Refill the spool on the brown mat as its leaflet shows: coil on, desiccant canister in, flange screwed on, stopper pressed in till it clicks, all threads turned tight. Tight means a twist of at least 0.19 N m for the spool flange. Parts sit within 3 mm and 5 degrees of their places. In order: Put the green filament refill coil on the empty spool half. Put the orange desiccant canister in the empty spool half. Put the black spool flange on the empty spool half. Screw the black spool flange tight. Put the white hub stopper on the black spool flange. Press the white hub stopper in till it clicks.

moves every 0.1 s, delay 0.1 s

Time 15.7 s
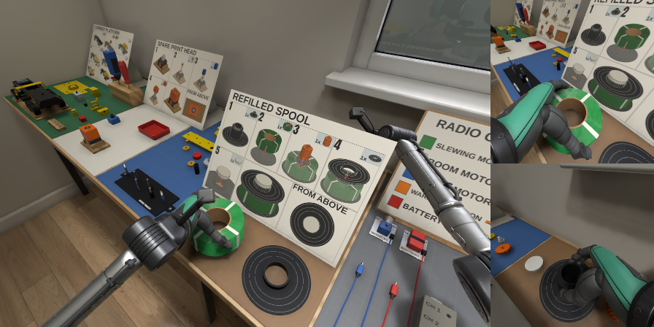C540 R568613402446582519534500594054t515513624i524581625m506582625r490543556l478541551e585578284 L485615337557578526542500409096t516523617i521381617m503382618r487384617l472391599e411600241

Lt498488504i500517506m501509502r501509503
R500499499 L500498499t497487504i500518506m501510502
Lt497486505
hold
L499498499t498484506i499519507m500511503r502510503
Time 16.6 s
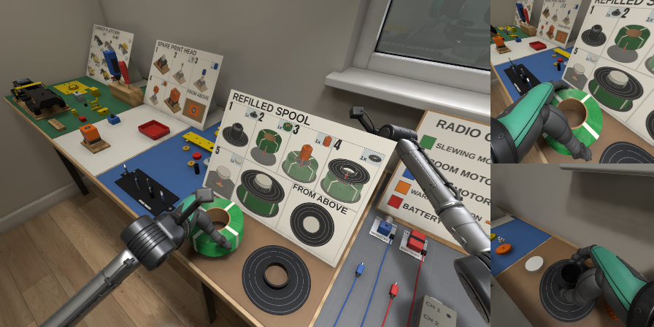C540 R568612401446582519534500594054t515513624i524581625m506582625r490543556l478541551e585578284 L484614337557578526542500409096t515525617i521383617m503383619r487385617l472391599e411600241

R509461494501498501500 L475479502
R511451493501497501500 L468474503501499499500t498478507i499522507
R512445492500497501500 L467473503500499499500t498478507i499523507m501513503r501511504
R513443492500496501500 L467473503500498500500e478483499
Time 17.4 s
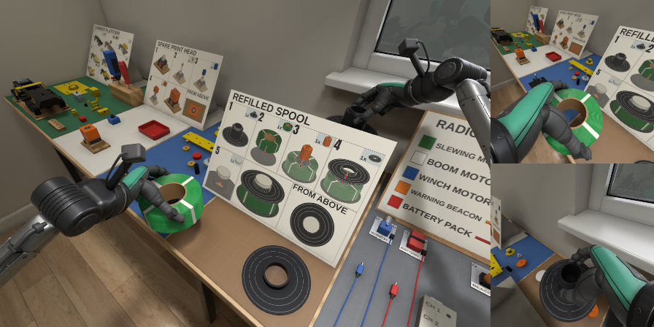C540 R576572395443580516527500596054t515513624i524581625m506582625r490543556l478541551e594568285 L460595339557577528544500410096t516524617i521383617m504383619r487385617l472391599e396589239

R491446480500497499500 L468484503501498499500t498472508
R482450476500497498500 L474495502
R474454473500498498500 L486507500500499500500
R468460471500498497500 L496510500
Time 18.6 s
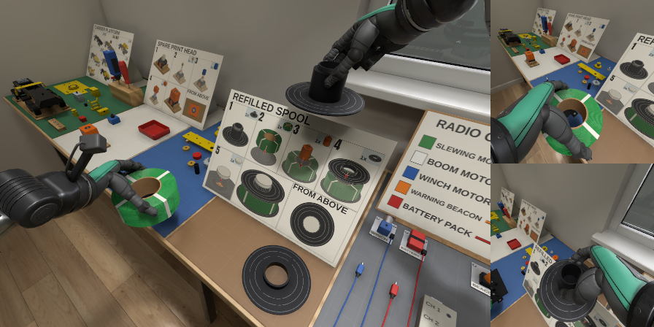C540 R537538360449585512520498598054t516513624i524581625m506582625r490543556l478541551e595562288 L448594340557577530547500412096t516524617i521383618m503383619r487386618l472391599e390584234

R457530477500498500500
R461537480
R465542484499497500500
R467545487499497500500
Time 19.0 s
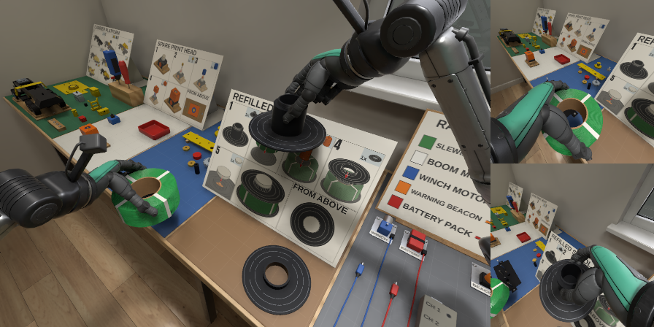C540 R519552351449585511518498598054t516513624i524581625m506582625r490543556l478541551e591570287 L448594340557577530547500412096t516524617i521383618m503383619r487386618l472391599e390584234

R469547488500497500500
R469547489
R470547489500498500500e494519488
R469547489500498500500 Lt497471508i500527507m501515503r502515505
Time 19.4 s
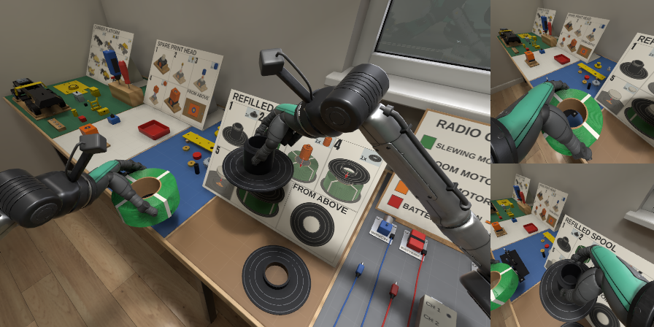C540 R506572346449585509515499599054t516513624i524581625m506582625r490543556l478541551e588580282 L448594340557577530547500412096t516524617i521383618m503383619r487386618l472391599e390584234

R470547489500498500500
R470547489500498500500
R469547489500498500500t501532493i498485498m501483496
R471545489500498500500
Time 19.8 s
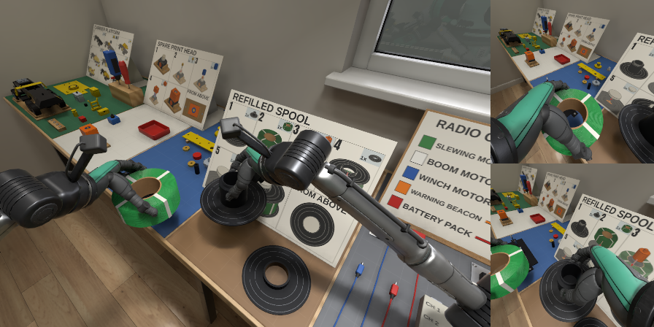C540 R493592342449586507511499599054t515513624i524581625m506582625r490543556l478541551e583588277 L448594340557577530547500412096t516525617i521383618m504384620r487386618l472391599e390584234

R475541490501498500500
R482536493e494510491
R491531496
R497524498
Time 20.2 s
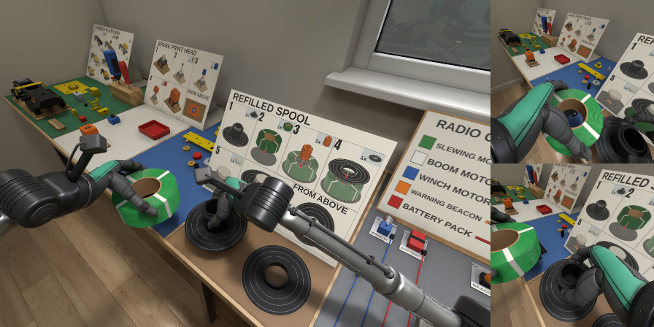C540 R484609339449586506509498600054t515513624i524581625m507582625r490543556l478541551e579594272 L448594340557577530547500412096t516525617i521383618m504384620r487386618l472391599e390584234

R499517499t503531493i498486498
R500510500
R500505500
hold
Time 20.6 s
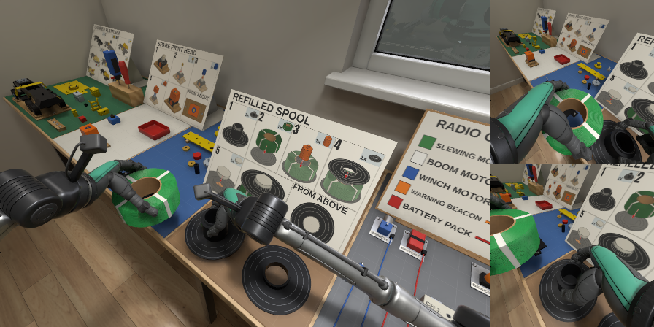C540 R483616339449586506509498600054t515513624i524581625m507582625r490543556l478541551e578596270 L448594340557577530547500412096t516525617i521383618m504384620r487386618l472391599e390584234

hold
R501499499
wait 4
R500498499 Lt496470508i499527507r503515504
hold
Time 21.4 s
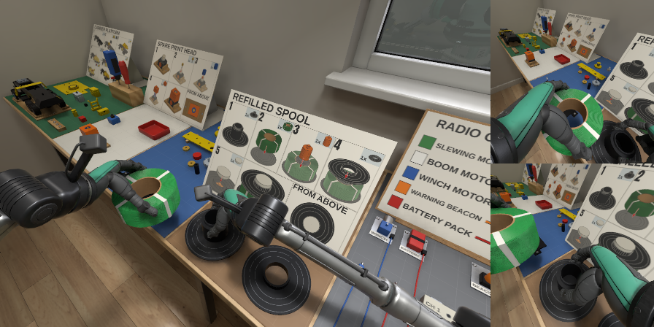C540 R483617338449586506509498600054t515513624i524581625m507582625r490543556l478541551e579596270 L448594340557577530547500412096t516525617i521383618m504384620r487386618l472391599e390584234

hold
hold
R500503499499500500500
R499507499498500499500
R499508499
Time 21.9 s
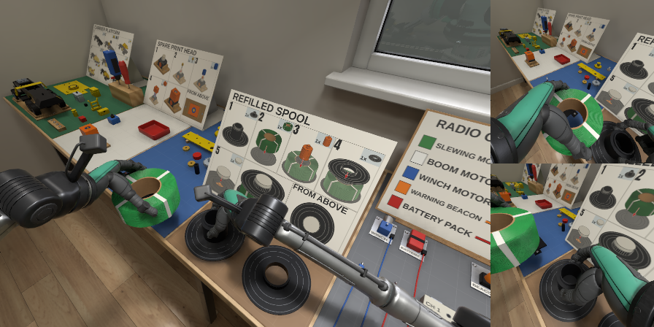C540 R483618338449586505509499600054t515513624i524581625m507582625r490543556l478541551e578596270 L448594340557577530547500412096t516525617i521383618m504384620r487386618l472391599e390584234

R500505500
R500502499
hold
hold
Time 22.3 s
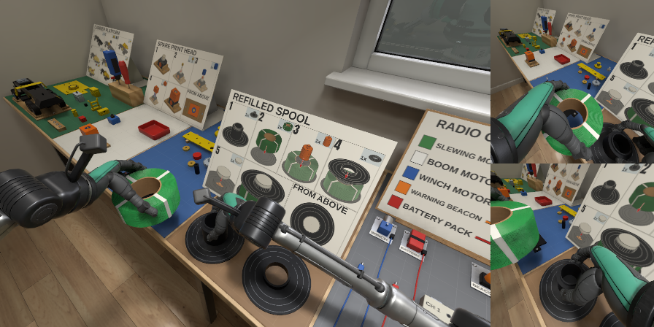C540 R483620338449586505509500600054t515513624i524581625m507582625r490543556l478541551e578596269 L448594340557577530547500412096t516525617i521383618m504384620r487386618l472391599e390584234

R501499500
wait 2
Rt501516498i499493499m500491498
Rt501500500i500499500m500499500
Rt500499500i500501500m500501500
Rt500499500i500502500m500502500
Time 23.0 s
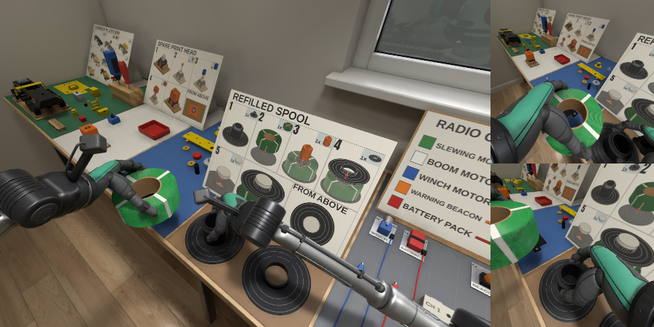C540 R483620338449586505509500600057t516510624i524581625m507583625r490543556l478541551e578596269 L448594340557577530547500412096t516525617i521383618m504384620r487386618l472391599e390584234

Rt500499500i500503500m500502500
Rt500498500i500503500m500503500
Rt500492500i500508500m500508500r500499504l500499502
Rt500488500i500512500m500512500l500498505
Rr500498507l500499504
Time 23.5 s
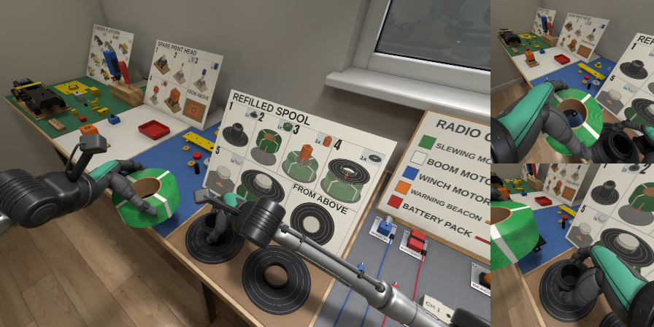C540 R483620338449586505509500600070t515505625i524589626m507590626r490542558l478541553e578596269 L448594340557577530547500412096t516525617i521383618m504384620r487386618l472391599e390584234

Rt500496500i500504500m500503500
Rr500501503l501500502
Rr500500502
Rr500500502
Rl500500502
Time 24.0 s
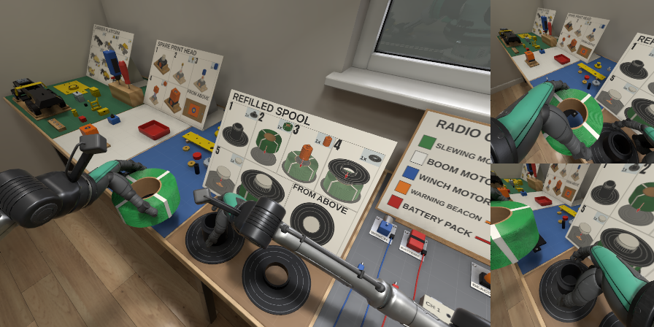C540 R483620338449586505509500600083t515498625i524595626m507595626r490541565l479540557e578596269 L448594340557577530547500412096t516525617i521383618m504384620r487386618l472391599e390584234

hold
Rr500499501
hold
Rl501499501
R500496499
R500490499 Lt497470508m501516503
R504481500500499499500 L504499499
R510473501501497497500 L511500499
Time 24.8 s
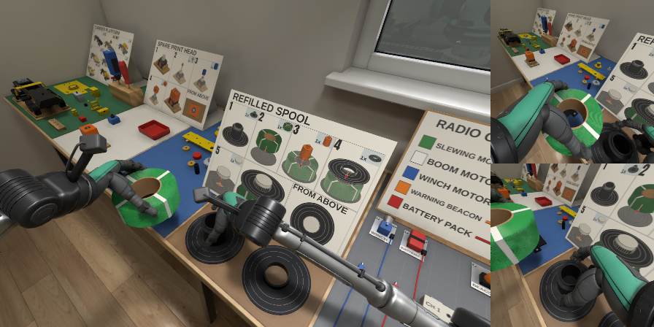C540 R483618338449586505509500600083t515498625i524595626m507595626r490540566l479539560e578596270 L448594340557577530547500412096t516525617i521383618m504384620r487386618l472391599e390584234

R521468502502495494500e516484512 L524502497
R531465502503493491500e524479512 L538504496
R538464503504491489500e528476510 L550507495
R540464503504490488500e528475508 L556508494
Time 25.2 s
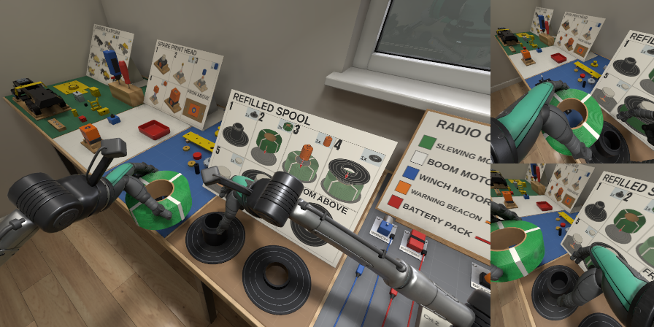C540 R491606339456590504503497600083t515498625i524595626m507595626r490540566l479539560e584590274 L458595340557577530547500412096t516525617i521383618m504384620r487386618l472391599e395588238

R540464503504490488500e527474506 L554508494
R539464504504490488500e526473504 L547507494
R539464504504491489500 L533508495
R539464503505491489500 L517508497
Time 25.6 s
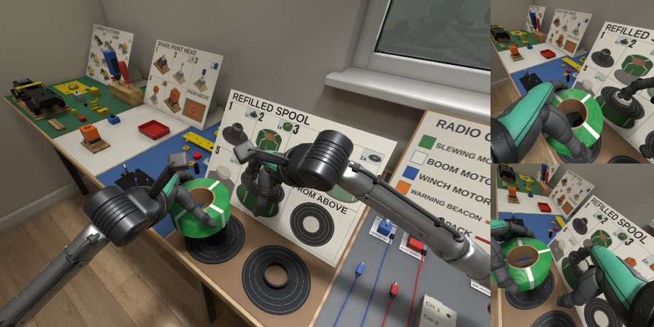C540 R508591341471596505488491599083t515498625i524595626m507595626r490540566l479539560e595580276 L479599338557577530547500412096t516525617i521383618m504384620r487386618l472391599e408596245

R539465503505490488500 L506508498
R539465503504490488500 L501504499
R539465503504491488500
R539465503504491488500 L499499500
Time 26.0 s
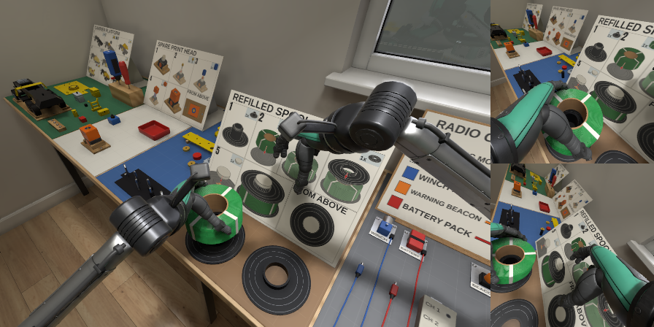C540 R525577342487599509473487595083t515498625i524595626m507595626r490540566l479539560e605569275 L484603337557577530547500412096t516525617i521383618m504384620r487386618l472391599e411598245

R538466503504491489500
R535468503504492490500
R528474502504493492500 L500498499500500501500
R520482501502495494500
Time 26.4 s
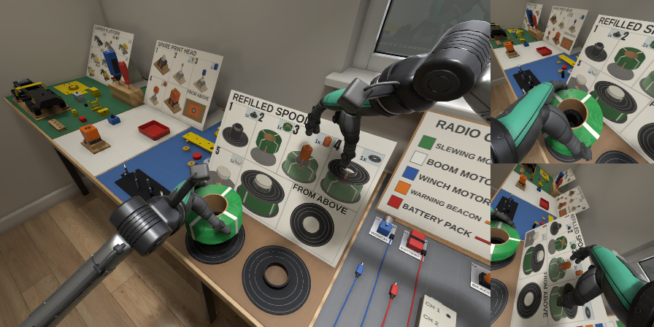C540 R541563344501599515459487590083t515498625i524595626m507595626r490540566l479539560e612560273 L484603338557576530547500412096t516525617i521383618m504384620r487386618l472391599e411598245

R511491500501497496500
R505496500
hold
R500499500
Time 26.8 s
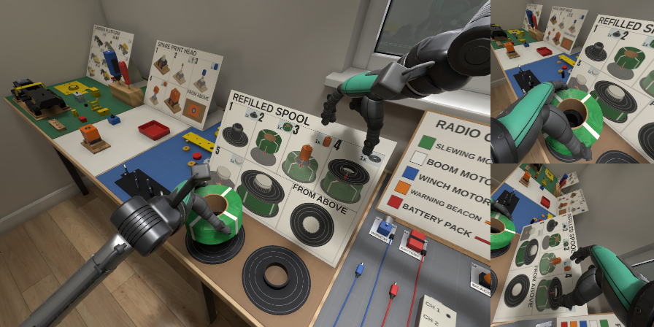C540 R547558345506598518454487588083t515498625i524595626m507595626r490540566l479539560e614557271 L484603337556577530547500412096t516525617i521383618m504384620r487386618l472391599e411598245

hold
L499500500
L498504500501500501500
L498507500
L499508499
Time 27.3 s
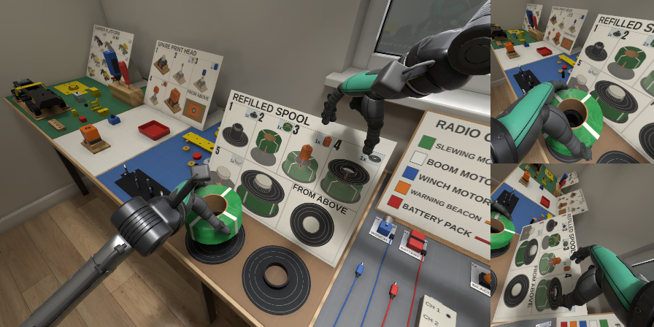C540 R547558345506598518454487588083t515498625i524595626m507595626r490540566l479539560e613557272 L483604338556577531547501412096t516525617i521383618m504384620r487386618l472391599e411598245

L500507499
L500506499e498499499
L500504499
hold
